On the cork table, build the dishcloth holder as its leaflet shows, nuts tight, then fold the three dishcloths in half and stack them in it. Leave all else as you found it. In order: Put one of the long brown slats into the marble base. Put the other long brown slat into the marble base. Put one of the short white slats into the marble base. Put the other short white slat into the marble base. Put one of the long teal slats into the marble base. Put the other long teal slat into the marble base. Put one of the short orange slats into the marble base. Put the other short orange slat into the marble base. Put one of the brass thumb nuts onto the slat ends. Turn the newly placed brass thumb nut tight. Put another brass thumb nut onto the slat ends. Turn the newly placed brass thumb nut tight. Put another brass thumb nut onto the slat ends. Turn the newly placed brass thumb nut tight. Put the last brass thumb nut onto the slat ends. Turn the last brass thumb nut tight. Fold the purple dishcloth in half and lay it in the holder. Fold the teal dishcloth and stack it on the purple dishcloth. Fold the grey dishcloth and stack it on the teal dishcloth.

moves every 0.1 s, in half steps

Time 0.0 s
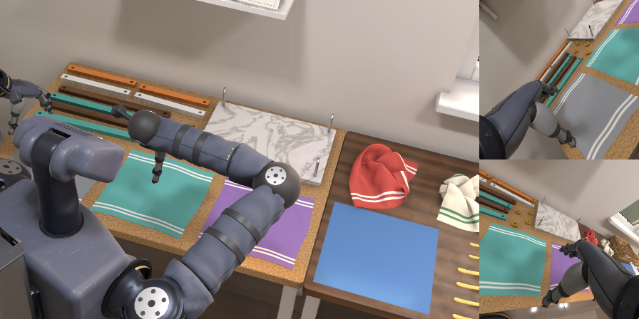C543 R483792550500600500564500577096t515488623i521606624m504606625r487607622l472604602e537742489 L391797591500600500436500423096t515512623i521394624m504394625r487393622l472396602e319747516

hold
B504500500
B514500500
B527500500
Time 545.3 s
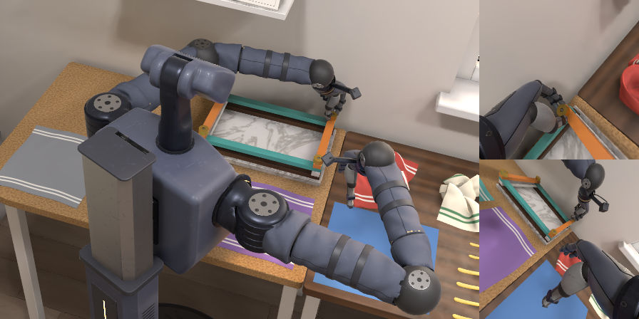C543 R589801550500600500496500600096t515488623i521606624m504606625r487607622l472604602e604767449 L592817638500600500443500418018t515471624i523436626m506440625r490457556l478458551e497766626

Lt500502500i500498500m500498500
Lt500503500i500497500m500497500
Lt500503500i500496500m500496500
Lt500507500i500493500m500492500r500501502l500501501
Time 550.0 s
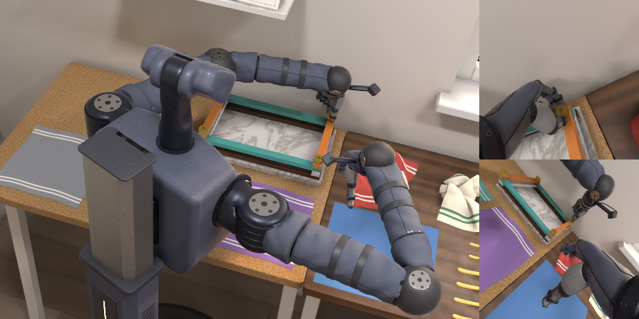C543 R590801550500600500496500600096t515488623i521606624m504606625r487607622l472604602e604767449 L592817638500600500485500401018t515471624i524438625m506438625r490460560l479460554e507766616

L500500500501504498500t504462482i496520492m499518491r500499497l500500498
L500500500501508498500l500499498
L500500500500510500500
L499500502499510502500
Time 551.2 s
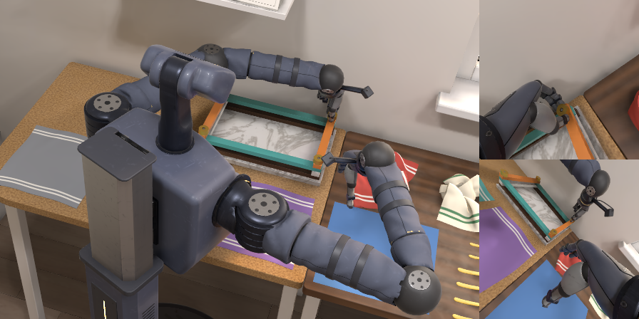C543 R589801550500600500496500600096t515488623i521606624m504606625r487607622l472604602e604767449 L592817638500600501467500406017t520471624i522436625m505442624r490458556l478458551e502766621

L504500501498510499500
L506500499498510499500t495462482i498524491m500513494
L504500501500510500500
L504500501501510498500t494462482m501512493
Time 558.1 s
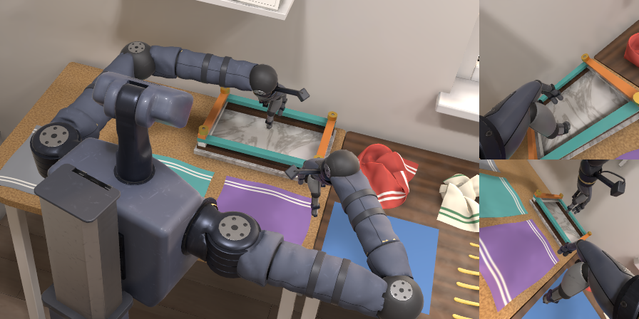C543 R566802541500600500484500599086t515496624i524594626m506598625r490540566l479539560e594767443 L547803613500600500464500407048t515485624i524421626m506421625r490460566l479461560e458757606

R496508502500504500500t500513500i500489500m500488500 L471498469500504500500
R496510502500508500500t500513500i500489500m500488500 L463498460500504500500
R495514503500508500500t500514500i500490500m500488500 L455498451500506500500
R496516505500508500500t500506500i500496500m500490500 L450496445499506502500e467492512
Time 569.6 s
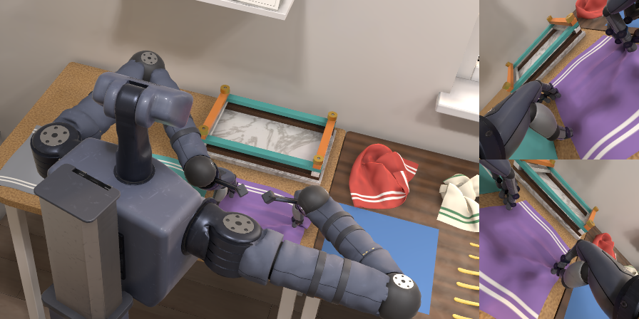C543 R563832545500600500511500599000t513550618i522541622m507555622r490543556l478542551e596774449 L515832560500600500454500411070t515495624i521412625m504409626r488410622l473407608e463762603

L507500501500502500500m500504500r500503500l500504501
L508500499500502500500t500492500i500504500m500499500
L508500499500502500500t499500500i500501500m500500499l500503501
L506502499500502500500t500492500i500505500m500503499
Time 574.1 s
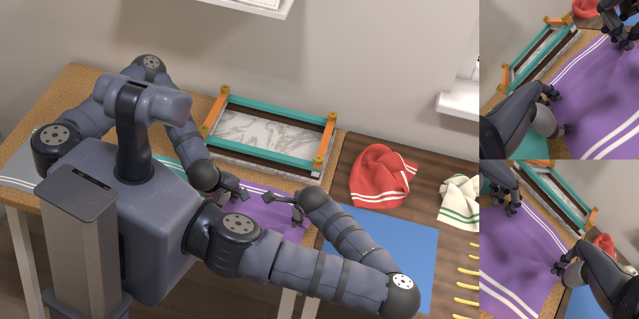C543 R563831545500600500511500599000t513550618i522541622m507555622r490543556l478542551e596774449 L517835560500600500452500412056t515488625i521420626m504414625r488437622l472434609e464765603

Lt500494500r500505500l501506500
Li500503499m500501500r500487500l500487500
L499506502t501486498i500507499m500504500r500483500l500483500
Lt502478497i500511499m500506500
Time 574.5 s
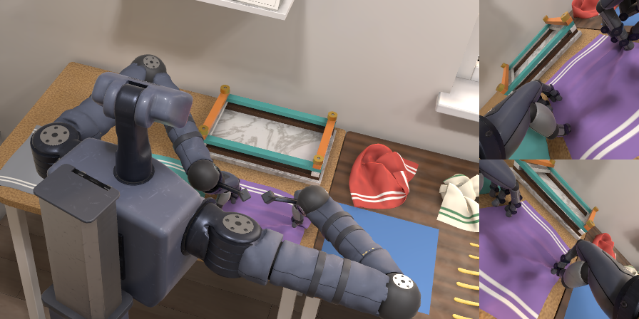C543 R563831545500600500511500599000t513550618i522541622m507555622r490543556l478542551e596774449 L517835560500600500452500412053t515487625i521423625m504414625r488430622l472428610e464765603

Lt502477496i500510499m500507500r500494500l500495499
L498508499t501483497i500509499m500509500r500502500l500502500
Lt501489497i500508498m500511499r500505500l500505500
Li500506499m500511499r500506500l500505500
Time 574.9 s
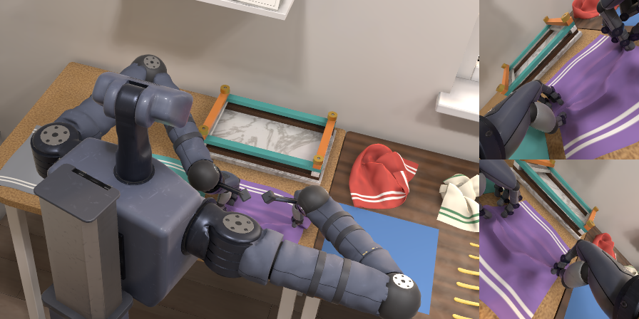C543 R563832545500600500511500599000t513550618i522541622m507555622r490543556l478542551e596774449 L518836560501600501452501412022t516463621i521435624m504417625r488426622l472425609e464765603

Lt500495499i500505499m500512499r500505500l500505500
Lr500504500l500504500
Lt500497500i500503500m500509500
L495508496t500497500i500503500m500509500r500503500l500503500
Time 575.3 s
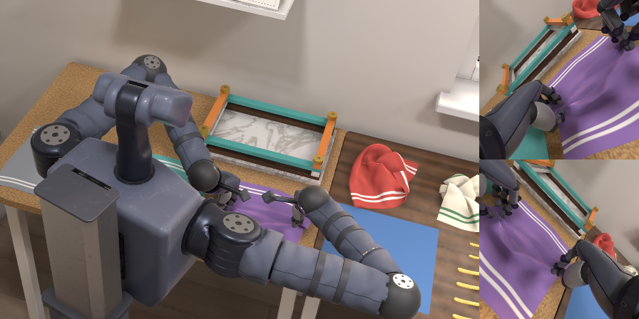C543 R563832545500600500511500599000t513550618i522541622m507555622r490543556l478542551e596774449 L518836560501600501452501412013t517459620i521439623m504423624r488432622l472430609e464765603

Lt500497499i500504499m500509499l500503500
Lt500496499m500510499r500503500l500503500
Li499504499r500503500l500503500
hold
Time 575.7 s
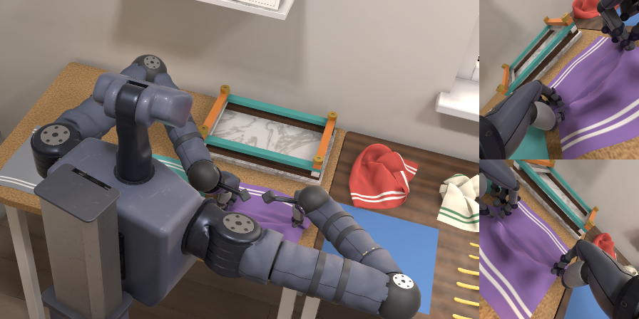C543 R563832545500600500511500599000t513550618i522541622m507555622r490543556l478542551e596774449 L518836560501600501452501412009t517457620i521440623m504426624r488435622l472433609e464765603

Lt500496499i500504500
Li500505499m500507499r500501500
Lr500501500l501501500
Lt500495498i500506498m500507499r500502500l501502500
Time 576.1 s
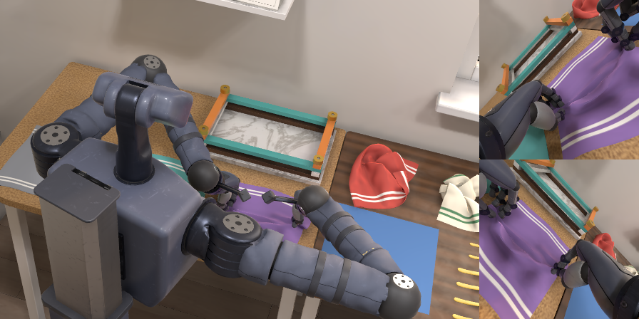C543 R563832545500600500511500599000t513550618i522541622m507555622r490543556l478542551e596774449 L518836560501600501452501412006t517457620i521441624m504430624r488437622l472435609e464765603

L497508498
L500500500500500500500t501489495i499510497m501506499r500502500l500502500
L498500499t501487495i499511497
L497500498499502502500i499511497m500503500l500502500
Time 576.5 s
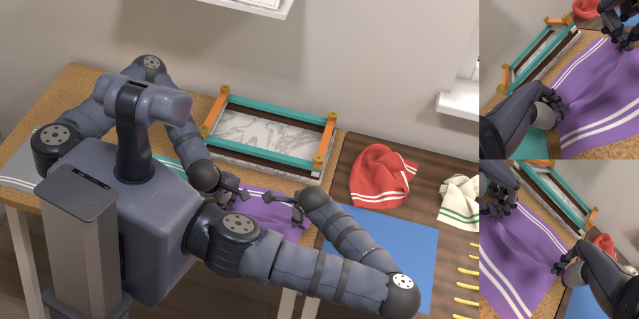C543 R563832545500600500511500599000t513550618i522541622m507555622r490543556l478542551e596774449 L518836560501600501452501412001t516456620i520441624m504437623r488439622l473437609e464765603

L497496498t502486494i500512496m500502500r500502500
L497492500t502486494i500514496m500503500r500503500l500502500
L499486502t502485493m500504499l500502500
L500484500i499514495l500502500
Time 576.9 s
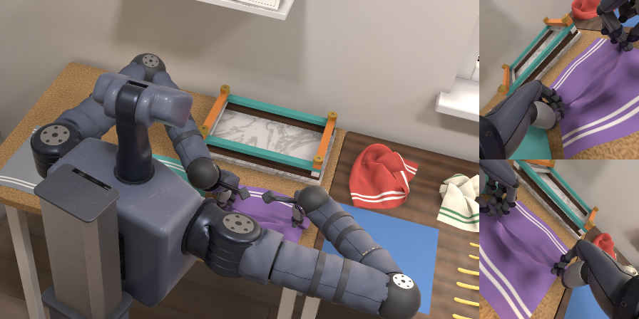C543 R563832545500600500511500599000t513550618i522541622m507555622r490543556l478542551e596774449 L517834560500600500452500413001t517456621i521441625m504438624r488442622l472439609e464764603

Lt501483493i499515495m500504499r500502500l500502500
Lt501483492l500502500
Lm500504499
Lt501482492i498516494m500505499r500502500l500502500
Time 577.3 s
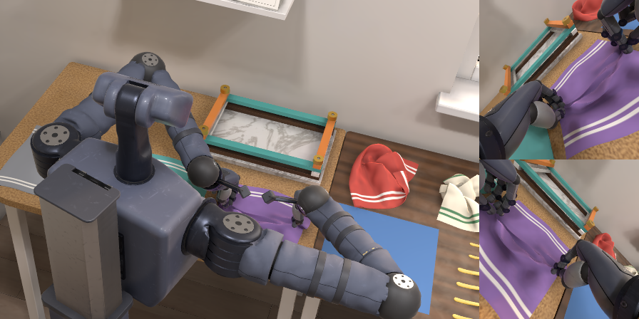C543 R563832545500600500511500599000t513550618i522541622m507555622r490543556l478542551e596774449 L517833560500600500452500413000t517456621i522441626m504439624r488443622l472442609e464763603

R500498500 L500498500
R499492502 L500494500t501481491i498517493
R499486502 L499486502500498500500m500505498r500501500l500501500
R500482503 L497480500t502481491i499518493r500501500l500501500
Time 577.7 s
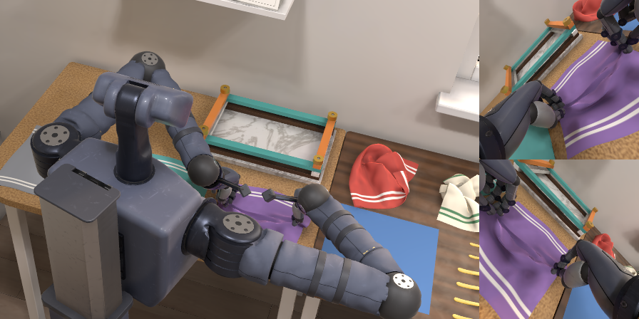C543 R563830545500600500511500599000t513550618i522541622m507555622r490543556l478542551e596773449 L517831560500600500452500412000t516455622i520441626m504440624r488445622l472443609e463762603

R500476503 L497474500
R499472504 L497470500
R501470506 L497468500l500501500
R501470506 L498468503500498500500
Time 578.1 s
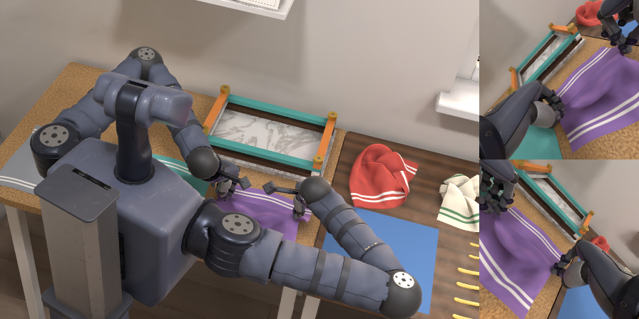C543 R563824546500600500511500599000t513550618i522541622m507555622r490543556l478542551e596772449 L517825560500600500452500412000t516455622i519441626m504440624r488446622l472444609e462759604

R499468507 L498468503e493474499
R498468506 L496468502499498502500
R499468504 L498466503
R499468504 L496468505
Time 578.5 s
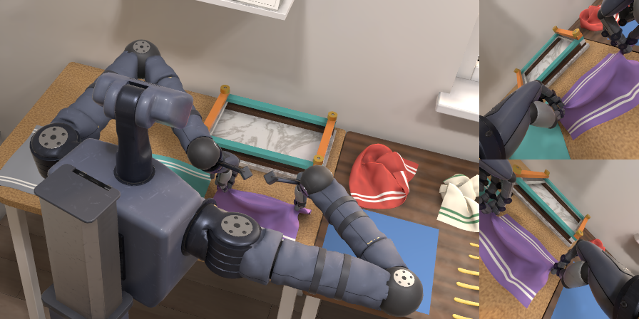C543 R563817547500600500511500599000t513550618i522541622m507555622r490543556l478542551e597771451 L516818560500600500453499411000t516455622i519441626m504440624r488446622l472445609e460754604

R498468506 L495468506m501505498
R497470508 L495468506
R497470508 L497468508e487472500
R498470506 L498468506e485454496
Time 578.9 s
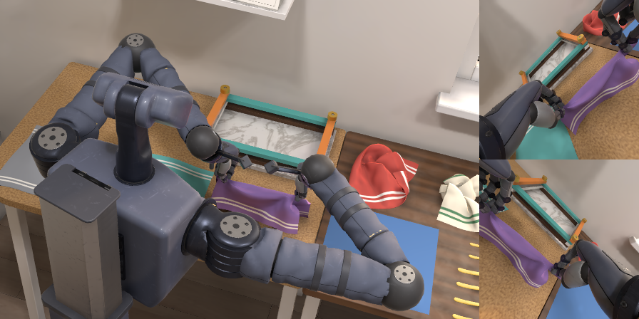C543 R562810549500600500511500599000t513550618i522541622m507555622r490543556l478542551e598769453 L515811562500600500453500411000t516455622i519441626m504441624r488446622l472445609e457750604

R498468506 L496468505e485454493
R496468505 L495468506e482466496
R496470505 L495468506e484480500
R498474506 L495472506
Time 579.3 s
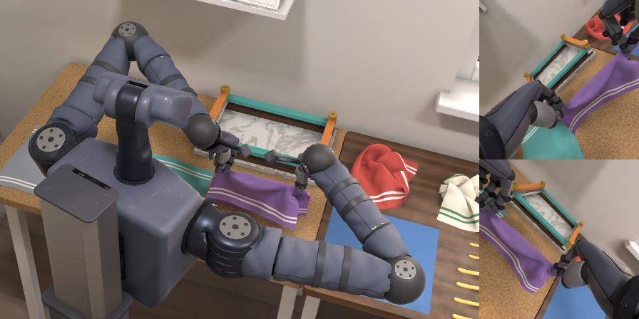C543 R562804550500600500511500599000t513550618i522541622m507555622r490543556l478542551e598768456 L514804563500600500453500411000t516455622i519441626m504441624r488446622l472445609e454742604

R499480504 L496478505
R500484503 L498484503
R499490502 L499490502
hold
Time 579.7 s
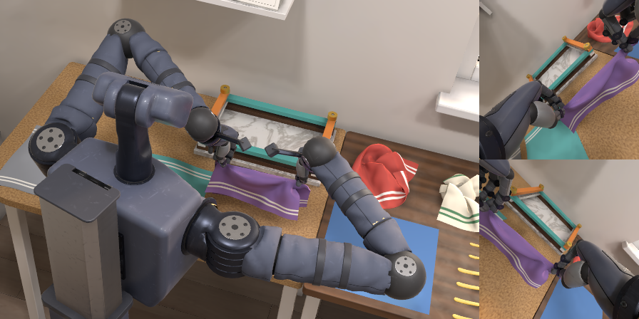C543 R561800551500600500511500599000t513550618i522541622m507555622r490543556l478542551e598767457 L514800564500600500453500412000t516455622i519441626m504441624r488446622l472445609e452740604

hold
L500500500
hold
hold
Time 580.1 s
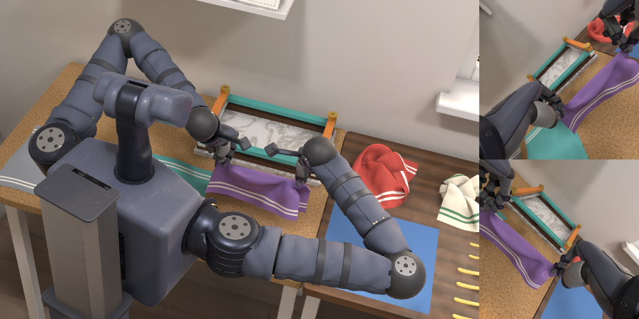C543 R561800551500600500511500599000t513550618i522541622m507555622r490543556l478542551e598767457 L514800564500600500453500411000t516455622i519441626m504441624r488446622l472445609e452740604

hold
hold
hold
hold
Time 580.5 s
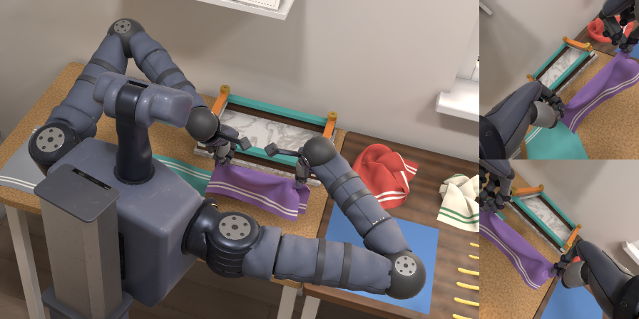C543 R561800551500600500511500599000t513550618i522541622m507555622r490543556l478542551e598767457 L514800564500600500453500411000t516455622i519441626m504441624r488446622l472445609e452740604

R500498500
hold
hold
R500500500
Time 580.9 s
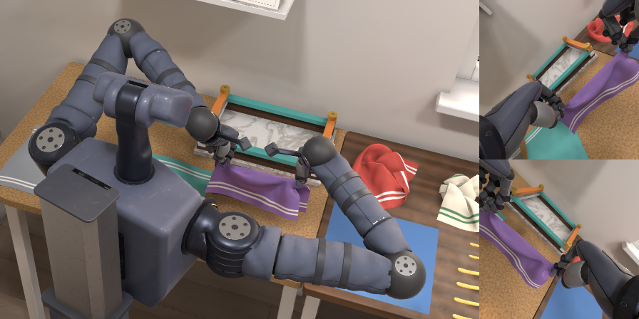C543 R561800551500600500511500599000t513550618i522541622m507555622r490543556l478542551e598767457 L514800564500600500453499411000t516455622i519441626m504441624r488446622l472445609e452740604

hold
hold
hold
hold
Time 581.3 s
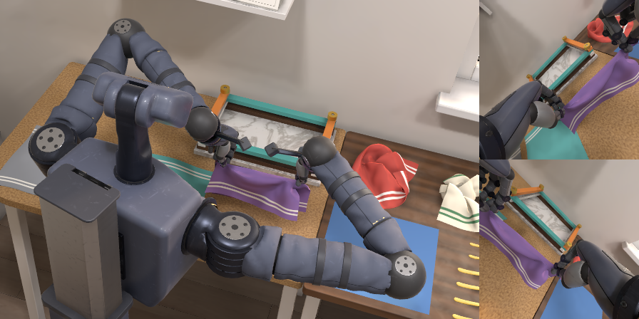C543 R561800551500600500511500599000t513550618i522541622m507555622r490543556l478542551e598767457 L514800564500600500453499411000t516455622i519441626m504441624r488446622l472445609e452740604

hold
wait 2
R501500506 L499500507
R500500513 L499500514
R500500523 L500500523
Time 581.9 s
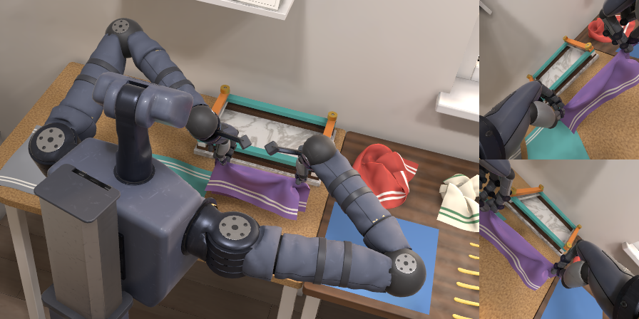C543 R561800553500600500511500599000t513550618i522541622m507555622r490543556l478542551e599767459 L514800566500600500453499412000t516455622i519441626m504441624r488446622l472445609e451741604

R501500531 L501500531
R501500537 L501500537
R502500540 L500500541
R500502541 L501500544
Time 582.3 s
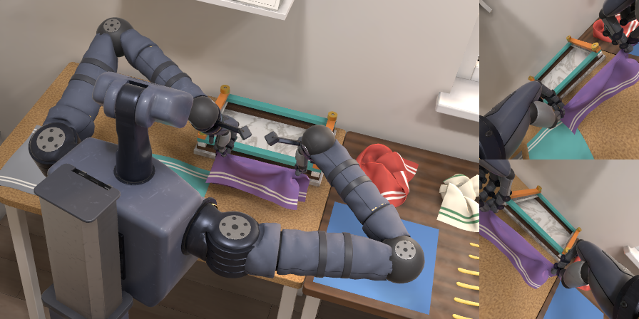C543 R562800561500600500511500599000t513550618i522541622m507555622r490543556l478542551e600767467 L514800574500600499453499412000t516455622i519441626m504441624r488446622l472445609e445742607

R500502541e500494541 L501502544
R502500542 L500502541
R502498542 L500500541
R500500541 L502500542e475500506
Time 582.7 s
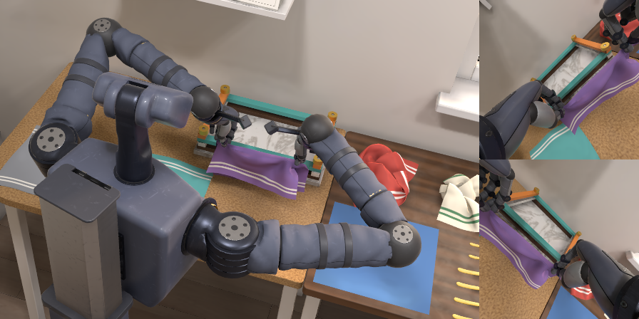C543 R562800570500600500511500599000t513550618i522541622m507555622r490543556l478542551e600766476 L514800584500600499453499412000t516455622i519441626m504441624r488446622l472445609e438745609

R500500541 L502500542
R502500542 L499500543
R502500542 L499500543
R502500542 L502500542
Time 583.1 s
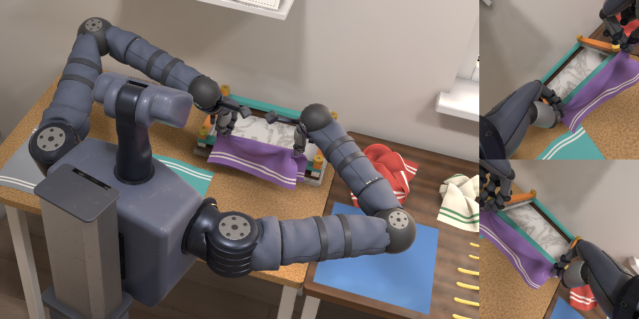C543 R562800580500600500511500599000t513550618i522541622m507555622r490543556l478542551e599766485 L515800593500600499453499412000t516455622i519441626m504441624r488446622l472445609e433745611

R500500541 L502500542
R503502541 L502502542
R504504539 L503504541
R507508539 L506508541
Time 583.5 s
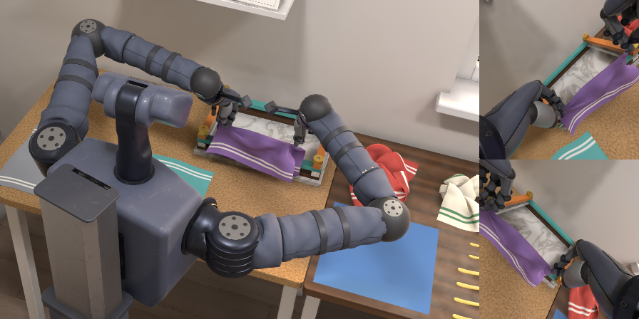C543 R563801589500600500511500599000t513551618i522541622m507556622r490543556l478542551e597766493 L515801603500600499453499411000t516455622i519441626m504441624r488446622l472445609e429748612

R510512539 L510510539
R511514537 L511512537
R509510530 L509510530e497502500
Ri496490493
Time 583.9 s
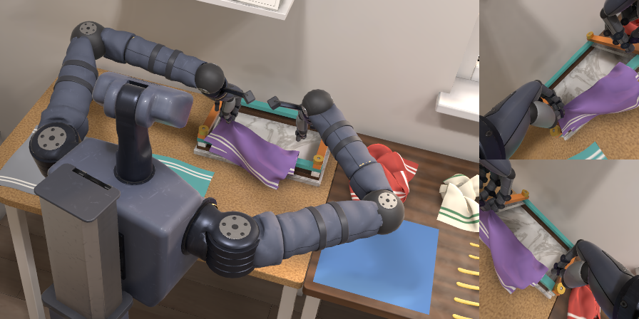C543 R565804596500600500511500599000t513551618i522541622m507556622r490543556l478542551e596768499 L517804610499600499453499411000t516455622i519441626m504441624r488446622l472445609e428750612

R500500503 L500498503
hold
Rt506517491i497493496m498490495r500501498l500501499
Rt501485506i503510504m499506503r500500499l501500500
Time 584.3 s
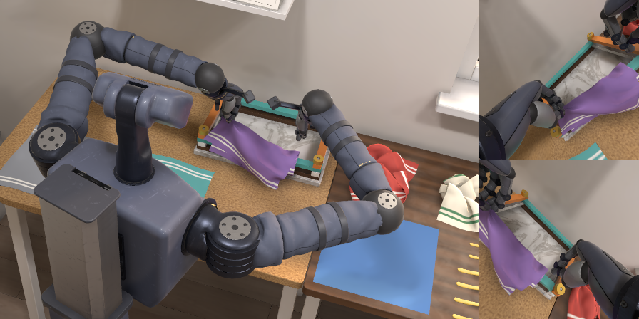C543 R565804596500600500511500599000t513552618i522541621m506556623r490544555l478542550e595768499 L517803610500600500453499412000t516455622i519441626m504441624r488446622l472445609e428749612

Rt501491505i504510505m499501502r500498505l501498504
Rt499483506i505516505m500506503r500495507
Rt498471506i505532506m500517504r500494521l502494511
Rt499459503i500546501m500530504r498515551l501500534
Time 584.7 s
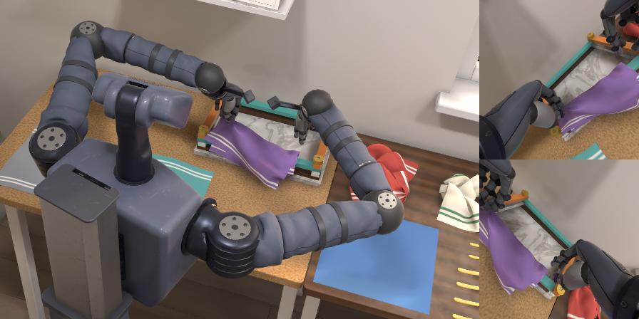C543 R565804596500600500511500599023t512529625i528567629m505568628r490536569l480537558e595768499 L517803610500600500453500411000t516455622i519441626m504441624r488446622l472445609e428749612

Rt502454499i498540499m499541500r495546560l497526552
Rt503466497i497525496m498529498r497569542l490561542
Ri496515496r499555514l492560518
Rt501493498i496508497m499508498l496537498
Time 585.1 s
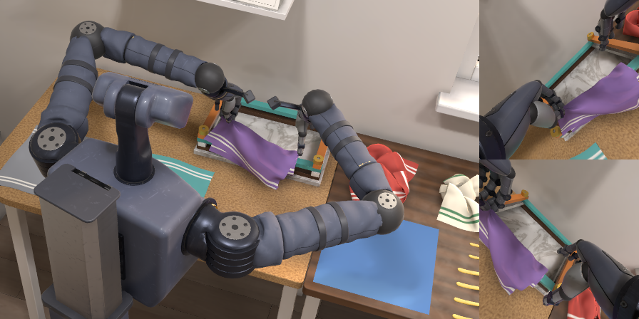C543 R565804596500600500511500599096t514490623i524600626m504603627r487602623l472593607e595768499 L517803610500600500453499411000t516455622i519441626m504441624r488446622l472445609e428749612

Rt501497500r501509498l501514495
Rt501499500i498505498m500503499l501506497
Rt501502501i499502499m500500499r500500499l500503499
R499502502t500513502i500494500m500491500r500491500l500491504
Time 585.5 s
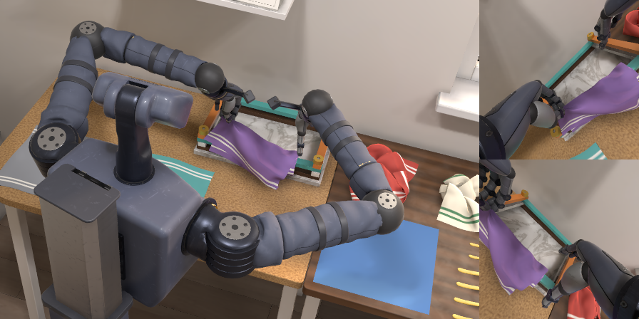C543 R565804596500600500511500599096t515489623i521601626m504606625r487606621l472600605e595768499 L517803610500600500453499411000t516455622i519441626m504441624r488446622l472445609e428749612

R497504500t500515502i500491500m500488500r500487500l500490504
R494508501t500513501m500488500r500487500l500491504
R493510502i500492499m500488500r500489500l500498501
R491512505i500497500m500495500r500495500l500498501
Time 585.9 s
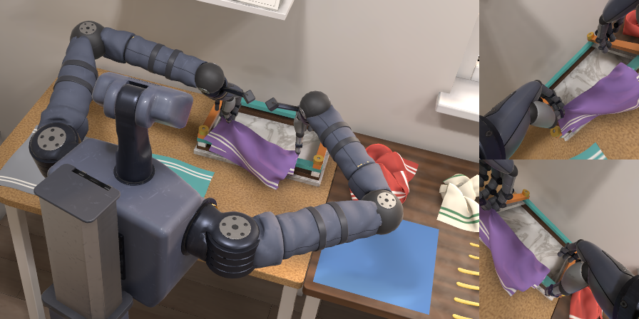C543 R564805596500600500511500599071t515505626i521590626m504590625r487590621l472591608e595769500 L517803610500600500453499411000t516455622i519441626m504441624r488446622l472445609e428749612

R489514504t500501498i500496500m500495500r500497500
R489516504t500501500i500496500m500497500r500499500
R489518504t500516500i500488499m500493499
R488518506t500505500i500499500m500499500
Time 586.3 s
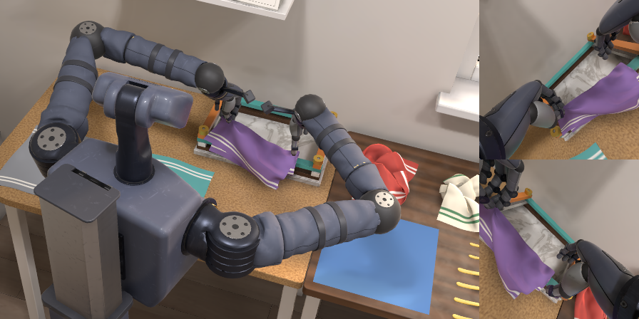C543 R561809597500600500512500599057t515511625i521581625m504585625r488588621l472589609e595770501 L517803610500600500453499411000t516455622i519441626m504441624r488446622l472445609e428749612

R488516506t501517499i500494500m500496500
R489516504t500493499i500506500m500503500
R490518503
R493518502t499489500i500506500
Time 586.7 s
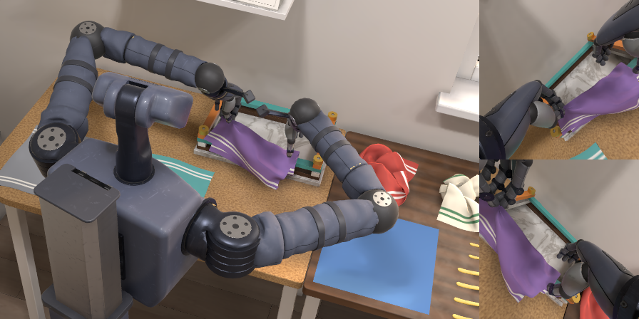C543 R559813598500600500511500599062t515509624i521586625m504587625r488588621l472589609e594772503 L517803610500600500453499411000t516455622i519441626m504441624r488446622l472445609e428749612

R497518500
R498520499
R498520499
R498520499
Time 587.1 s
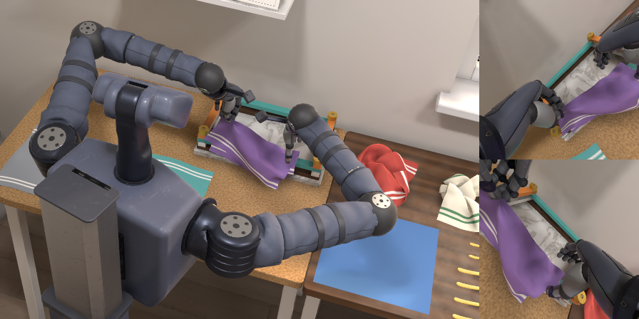C543 R559817598500600500511500599066t515506625i521587626m504587625r488588621l472589609e594774503 L517803610500600500453499411000t516455622i519441626m504441624r488446622l472445609e428749612

R500518497
R500514497
R500508500
R500504500
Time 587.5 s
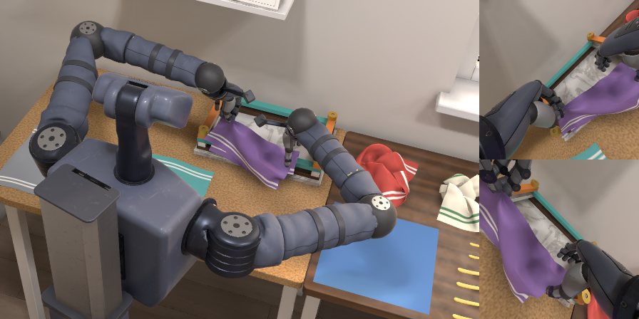C543 R559820598500600500511500599066t515506625i521587626m504587625r488588621l472589609e594775502 L517803610500600500453499411000t516455622i519441626m504441624r488446622l472445609e428749612

hold
hold
R500500500m500499500r500499500l500501500
R498502499t500505500i500496500m500495500r500495500l500497500
R497502500l500496500
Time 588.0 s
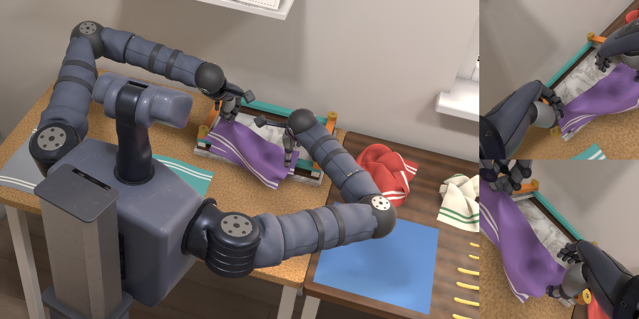C543 R558820598500600500511500599062t515508625i521586626m504585625r488586621l473587610e594775502 L517803610500600500453499411000t516455622i519441626m504441624r488446622l472445609e428749612

Ri500496500m500495500r500495500l500497500
Rt500504500i500495500m500495500r500495500l500501499
Rt500504500i500495500m500495500r500495500l499503498
Ri500495500m500495500r500495500l499507498
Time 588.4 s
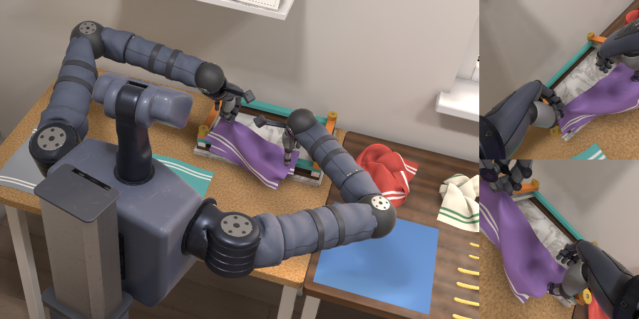C543 R558820598500600500511500599051t515513625i521580626m504579625r488579621l473582611e594776502 L517803610500600500453499411000t516455622i519441626m504441624r488446622l472445609e428749612

Rt500504500i500495500m500495500r500495500l499508498
Rt500504500i500495500m500495500r500495500
Rt500504500i500495500m500496500r500495500
Rt500504500i500494500m500496500r500495500
